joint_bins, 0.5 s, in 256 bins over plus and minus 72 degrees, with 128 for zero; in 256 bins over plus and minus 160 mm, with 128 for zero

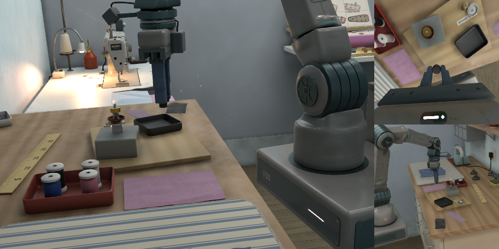R joints 85 25 102 120 -27 68 -124, 414 -5 118, 0 0 -100, -47 -88 0, 21. Torso joints 442. Camera 609 788 310, -28 -91 -30, -95 30 -5

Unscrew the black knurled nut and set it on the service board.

123 117 113 141 135 107 154 36 128
